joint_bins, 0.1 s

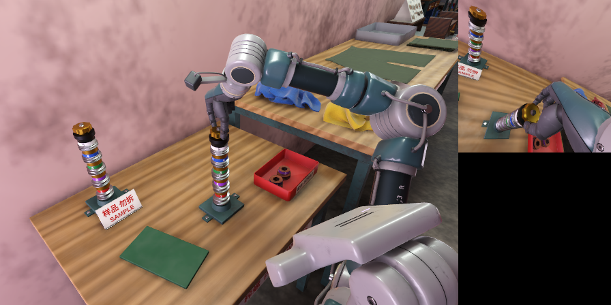R joints -6 138 36 95 110 -83 55, 480 -279 274, 0 -1 -100, 89 -45 1, 24, tips 16 19 124, 15 70 125, 7 45 63, -10 43 56, -22 41 51. Torso joints 340. Camera 95 197 619, 49 -66 -56, -81 -59 -1

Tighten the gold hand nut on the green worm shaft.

128 128 128 128 128 128 128 24 128 128 128 128 128 128 128 128 128 128 128 128 128 128 128 128
